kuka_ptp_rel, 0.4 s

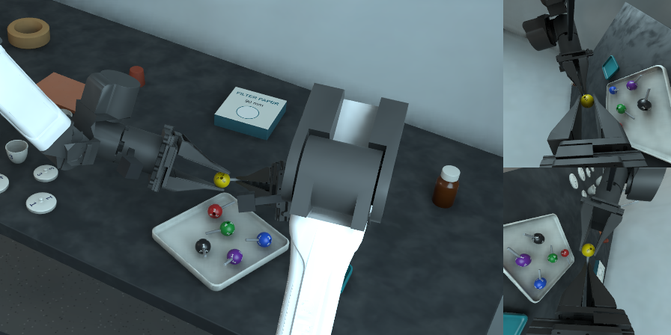R joints 4 27 119 -16 43 78, 490 -114 116, 47 76 -44, 50 18 84, 3. L joints 28 44 105 -37 47 105, 475 -82 119, 29 -92 -27, -55 7 -83, 22. Camera -386 -380 852, 76 22 -61, 34 -94 8

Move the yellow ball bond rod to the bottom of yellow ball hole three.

R: PTP_REL {A1 -0.83, A2 0.18, A3 -0.05, A4 -1.80, A5 6.47, A6 0.01}
R: GRIP(0.0)
L: PTP_REL {A1 -0.36, A2 0.00, A3 0.09, A4 0.40, A5 -3.06, A6 -0.07}
L: GRIP(17.0)
